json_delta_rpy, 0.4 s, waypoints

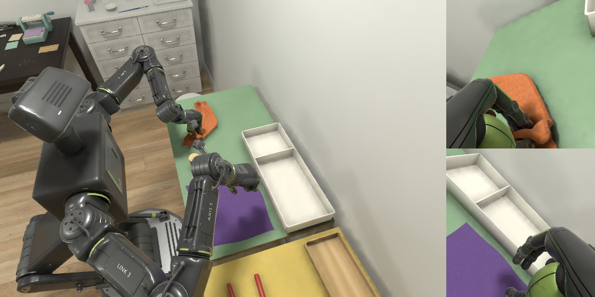R 465 -180 918, 0 0 -100, 98 22 0, 32, tips 15 23 124, 23 70 125, 6 71 125, -10 40 66, -21 39 60. L 399 207 809, 3 2 -100, -78 -62 -4, 4, tips 15 -26 123, 23 -45 124, 6 -46 124, -10 -41 66, -22 -39 59. Base. Camera 315 -593 1619, 15 63 -76, 96 -29 -5

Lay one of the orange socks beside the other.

{"right": {"position": {"x": -0.4, "y": 0.1, "z": 0.3}, "thumb": {"thumb_x": 0.1, "thumb_y": 0.0, "thumb_z": 0.0}, "index": {"index_x": 0.1, "index_y": -0.1, "index_z": -0.5}, "middle": {"middle_x": 0.0, "middle_y": 0.1, "middle_z": 0.0}, "ring": {"ring_x": -0.1, "ring_y": 0.0, "ring_z": -0.3}, "little": {"little_x": 0.7, "little_y": 0.4, "little_z": -0.2}}, "left": {"position": {"x": 17.3, "y": 13.9, "z": 39.1}, "rotation": {"roll": -1.3, "pitch": 1.4, "yaw": 3.1}, "grip": 0.00, "thumb": {"thumb_x": 3.0, "thumb_y": -32.1, "thumb_z": -12.2}, "index": {"index_x": -5.0, "index_y": 13.0, "index_z": -7.0}, "middle": {"middle_x": -2.1, "middle_y": 15.1, "middle_z": -8.0}, "ring": {"ring_x": 0.0, "ring_y": 0.0, "ring_z": -4.6}, "little": {"little_x": 1.0, "little_y": 0.0, "little_z": -3.0}}}
